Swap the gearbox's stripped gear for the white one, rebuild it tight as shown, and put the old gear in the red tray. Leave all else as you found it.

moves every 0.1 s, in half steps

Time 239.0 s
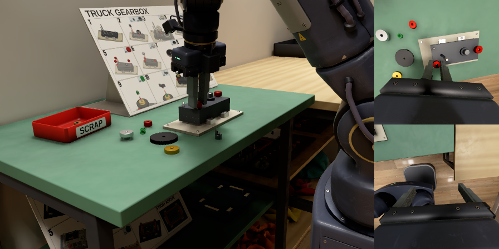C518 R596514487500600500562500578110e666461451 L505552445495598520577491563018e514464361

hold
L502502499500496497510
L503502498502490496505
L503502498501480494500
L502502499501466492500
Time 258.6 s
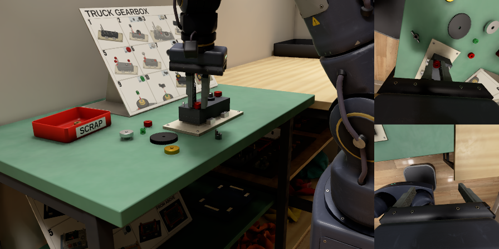C518 R596514487500600500562500578110e666461451 L505552445498598520407491536018e524459366

L502500499498584521500
L502500499499556516500
L502500499500540513500
L502500499500538510500
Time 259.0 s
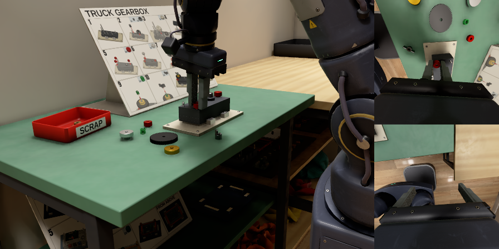C518 R596514487500600500562500578110e666461451 L505552445497598520431484571018e522460365

L502500499500538510500
L502502499500536510500
L502502499500538510500
L502502499502538509500
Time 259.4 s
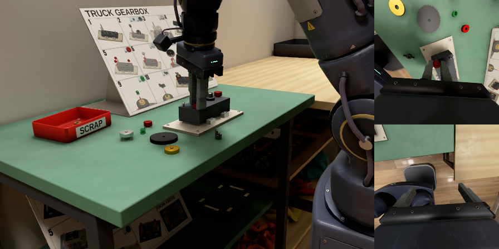C518 R596514487500600500562500578110e666461451 L505552445497598519454482587019e521460364

L502502499502538509500
L502502499502536509500
L502502499502536509500
L502502499502538509500
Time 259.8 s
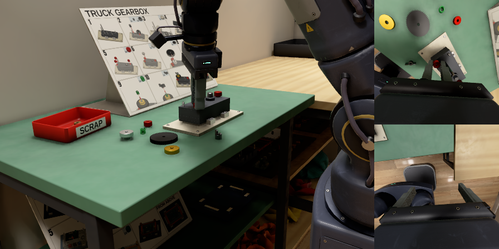C518 R596514487500600500562500578110e666461451 L505552445496598520480480596019e519461364

L502502499500538510500
L502502499500540510500
L502498499500498500500
hold
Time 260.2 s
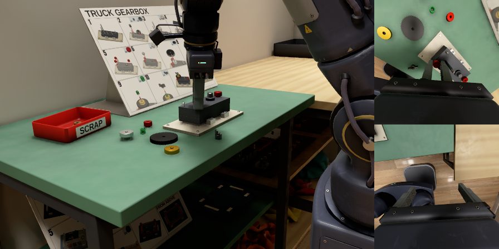C518 R596514487500600500562500578110e666461451 L505552445496598519491481598019e519461363

hold
hold
hold
L502500499501528504500
L502500499500556510500
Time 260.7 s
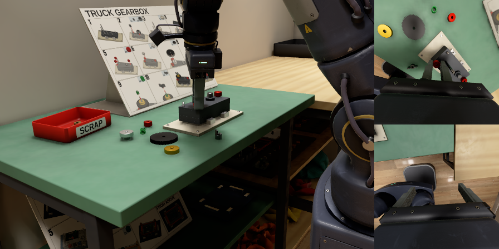C518 R596514487500600500562500578110e666461451 L505552445496598519497481598019e518461364

L502500499501570514500
L502500499501568514500
L500500497500546510500
hold
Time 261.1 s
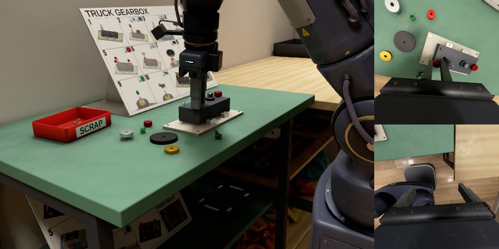C518 R596514487500600500562500578110e666461451 L505552445496598519539484591019e517463362

hold
hold
L500500500503502500510
hold
hold
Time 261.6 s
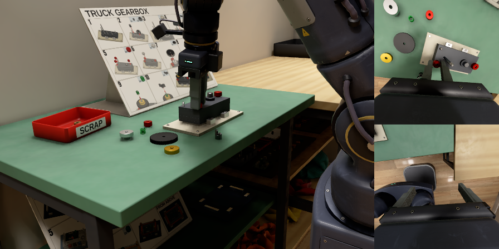C518 R596514487500600500562500578110e666461451 L505552445496598520541484590027e516463362

L500500497500500500500
L502490496
L501476494
L501464492501476494500
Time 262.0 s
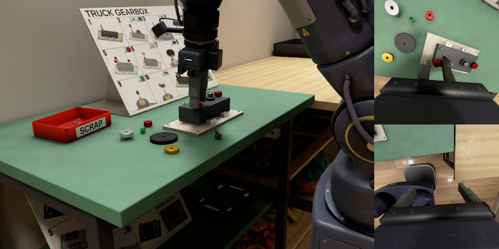C518 R596514487500600500562500578110e666461451 L505550444496598519541484590028e517462361

L502458489499432486500
L500454490500402480500
L498452491500390480500
L493454490500388480500
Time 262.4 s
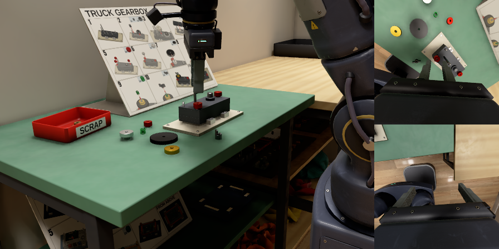C518 R596514487500600500562500578110e666461451 L504541442497598517480483596028e523459360

L487454492498388481500
L478464497498390481500
L468476504498388481500
L460492510497386482500
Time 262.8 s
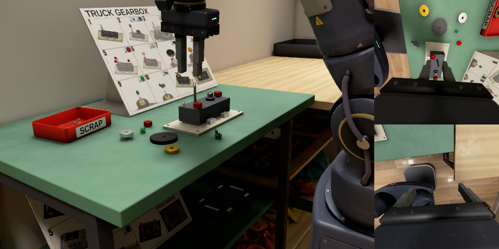C518 R596514487500600500562500578110e666461451 L500533442498599514414491550028e525458362

L460506513498388484500
L461518511498388487500
L464524512499388488500
L465526513497388490500
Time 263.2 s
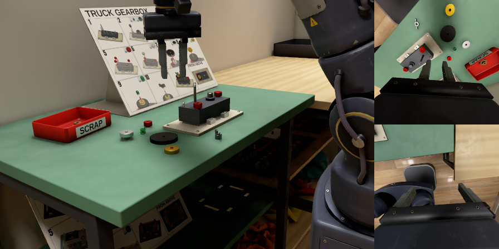C518 R596514487500600500562500578110e666461451 L491536445499599510404502471028e523459369

L467528512497386490500
L470530513497386490500
L471532511498386491500
L471532511497388492500
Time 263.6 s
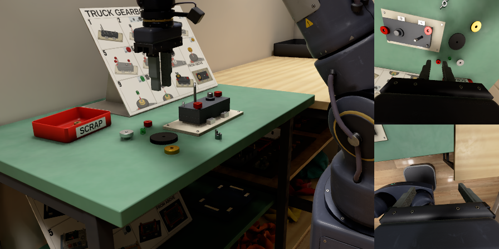C518 R596514487500600500562500578110e666461451 L484543448499600507456506410028e521462378

L473534510495386494500
L473536510496386495500
L476536511498386497500
L479536508496390498500
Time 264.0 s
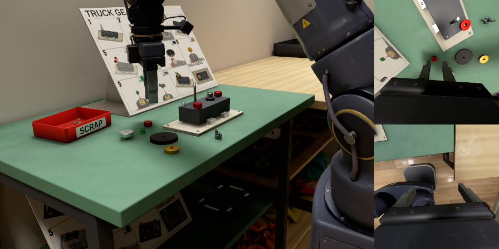C518 R596514487500600500562500578110e666461451 L479551451500600503537503407028e521465389

L483536508496398498500
L488528504497424500500
L494512499500462500500
hold
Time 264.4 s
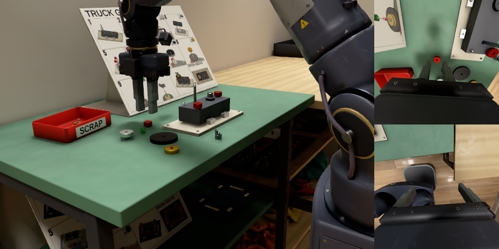C518 R596514487500600500562500578110e666461451 L476557452500600500580500440028e522468396

L502498499
hold
L502510499
L500528497
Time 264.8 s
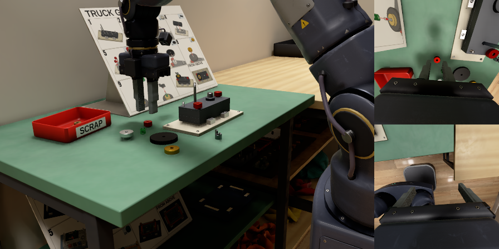C518 R596514487500600500562500578110e666461451 L476557452500600501580501440028e522468396

L500538497497500500500
L500534500
L502520499
L500508497
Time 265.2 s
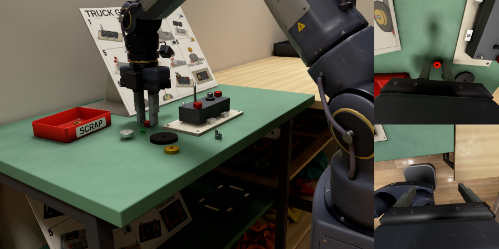C518 R596514487500600500562500578110e666461451 L476564452500600499580500440028e521470398

hold
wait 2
L502500499500500500482
hold
hold
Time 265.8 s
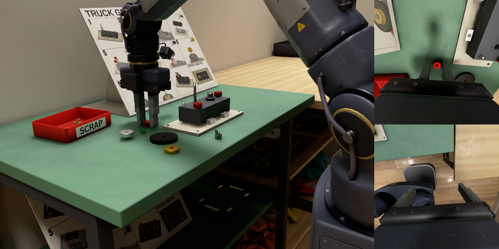C518 R596514487500600500562500578110e666461451 L476565452500600499580500440021e521470398

hold
hold
hold
L500494497
L500486497
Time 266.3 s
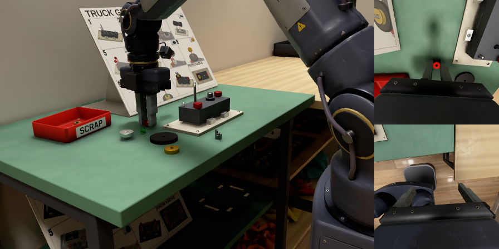C518 R596514487500600500562500578110e666461451 L476564452500600499580500440018e521470398

L506468498
L519446498
L535434497
L554436495
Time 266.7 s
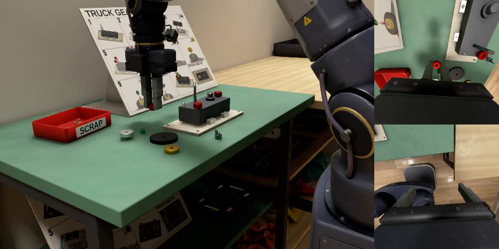C518 R596514487500600500562500578110e666461451 L481553452499600500580500440018e524466395

L566448496502502499500
L574460495
L564480495
L546498495
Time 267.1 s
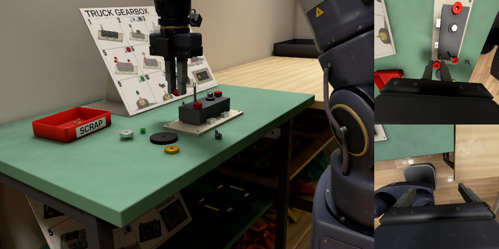C518 R596514487500600500562500578110e666461451 L495546451500600500580500440018e532460388

L526510498
L512514499
L503510498
L500504497
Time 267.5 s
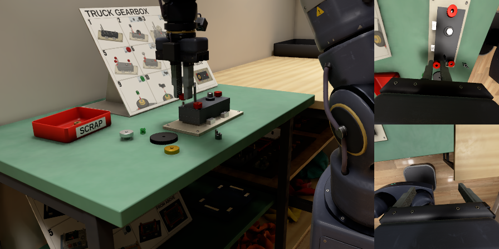C518 R596514487500600500562500578110e666461451 L497549451500600500580500440018e533459388

hold
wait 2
L502500499
L502502499
L502506499
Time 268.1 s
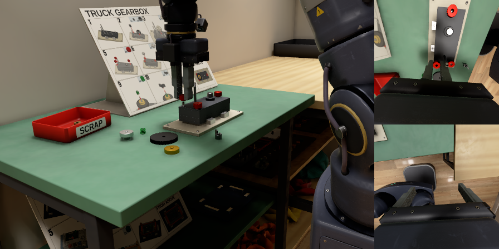C518 R596514487500600500562500578110e666461451 L497549451500600500580500440018e533459389

L500508497e493502500
L500510497e493502500
L500510497e496502501
L502512499e498504504
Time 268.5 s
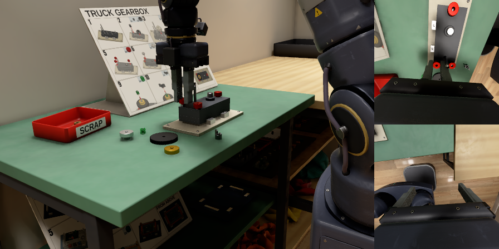C518 R596514487500600500562500578110e666461451 L497552451500600500580500440018e532460389

L502506499e498502501
hold
hold
L502504499504546485504
L502504499509592471500
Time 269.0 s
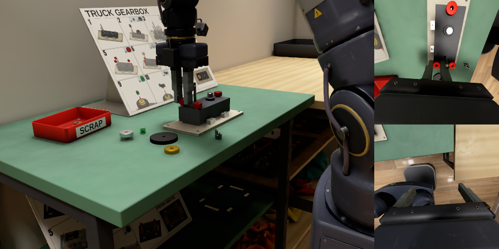C518 R596514487500600500562500578110e666461451 L497552451503600500572498431018e530461388

L502504499516614471500
L502502499519618478500
L502502499521618492500
L502502499524620499500
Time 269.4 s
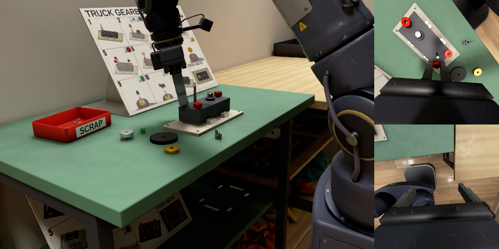C518 R596514487500600500562500578110e666461451 L497552451520598501496502400018e519465385

L500502500526618501500
L500502500527618500500
L500500500530620500500
L500500500530620500504
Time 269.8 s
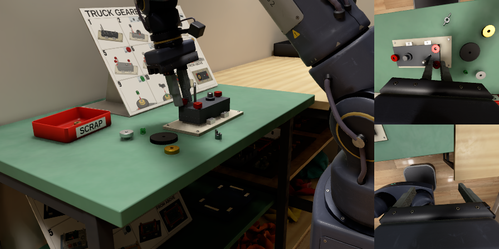C518 R596514487500600500562500578110e666461451 L497552451521598501423517439019e514468383

L502500499528620501500
L502500499526618501500
L502500499526620501500
L502500499526620501500
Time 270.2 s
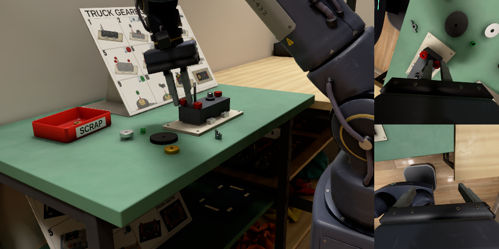C518 R596514487500600500562500578110e666461451 L497552451520598501405519523019e509470379

L502500499527620500500
L502500499526618501500
L502500499524618502500
L502500499524618502500e470526487
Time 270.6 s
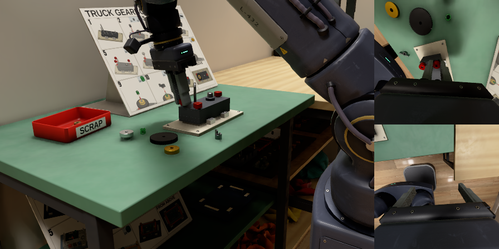C518 R596514487500600500562500578110e666461451 L497552451520598502457508590018e504474377

L502500499526620501500
L502500499526618501500
L502500499527616503500
L500500500526608501500
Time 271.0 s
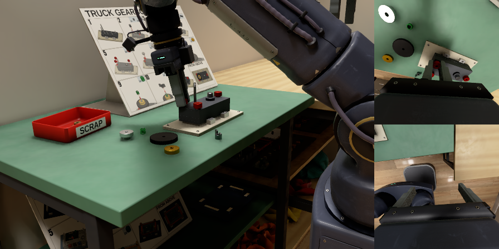C518 R596514487500600500562500578110e666461451 L497552451520598500540491591018e499480375

L502498499517570500500
L502498499509528498500
hold
hold
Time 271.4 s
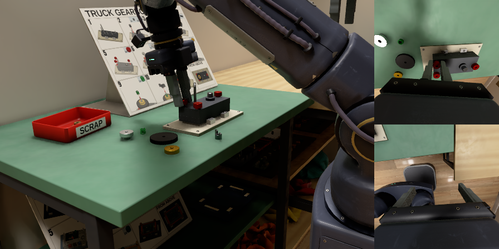C518 R596514487500600500562500578110e666461451 L497552451520598501567486573019e497481374

L502498499502496499510
L499498498500490500505
L499498498497482500500
L499498498494468499500
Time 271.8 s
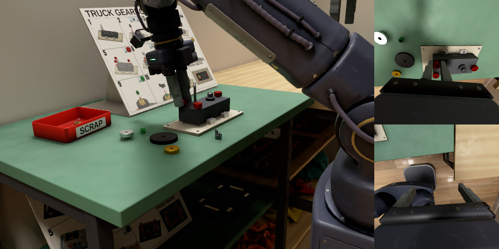C518 R596514487500600500562500578110e666461451 L497552451520598501562487578019e497481374

L502498499488436497500
L502500499480406497500
L502500499479392498500
L502498499477388499500
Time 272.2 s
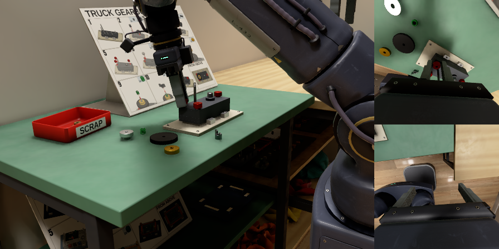C518 R596514487500600500562500578110e666461451 L497553451521598502506497600024e501477375

L502498499476390498500
L500498500476390498500
L500498497478390497500
L500498497476388498500
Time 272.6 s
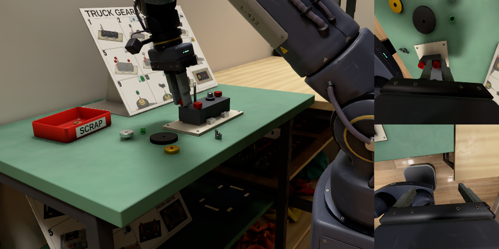C518 R596514487500600500562500578110e666461451 L497552451521598502432513572024e506473378

L502498499476390498500
L502498499477392499500e517488510
L502500499477392499500
L502500499478390497500
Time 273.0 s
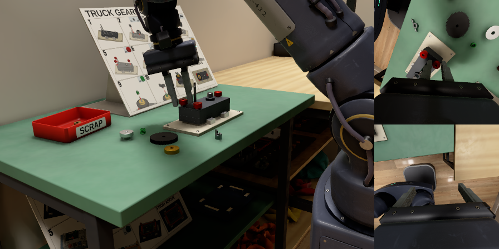C518 R596514487500600500562500578110e666461451 L497553451521598502402521498024e510470380

L502498499478390497500
L500498497476388498500
L502498499476390498500
L502498499476388498500
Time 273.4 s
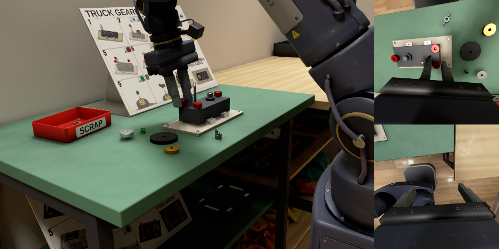C518 R596514487500600500562500578110e666461451 L497553451521598502436515425024e515467383

L500498497477390499500
L500498497477388499500
L502500499478390497500
L502500499478390497500
